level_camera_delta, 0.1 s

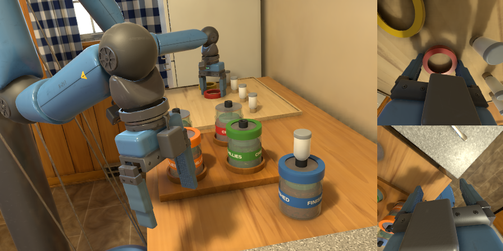R -59 285 393, 12 99 -8, -57 0 -82, 94. L 63 386 1226, 1 100 0, 81 -1 -58, 82. Base. Camera 410, -4 39 92, 99 10 0

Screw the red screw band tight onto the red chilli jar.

R500500500 L500500499500500500490 B500500500
